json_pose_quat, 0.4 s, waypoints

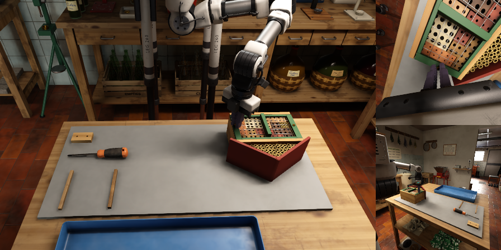R 633 166 127, -1 0 -100, 76 65 0, 8. Base. Camera 1328 -45 754, -74 5 -67, 5 100 2
{"arm": {"position": [0.633, 0.166, 0.127], "rotation": [0.005, -0.416, -0.909, 0.000], "gripper": 0.008}, "base": [0.000, 0.000, 0.000]}

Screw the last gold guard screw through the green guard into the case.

{"arm": {"position": [0.634, 0.165, 0.127], "rotation": [0.005, -0.505, -0.863, 0.000], "gripper": 0.000}}
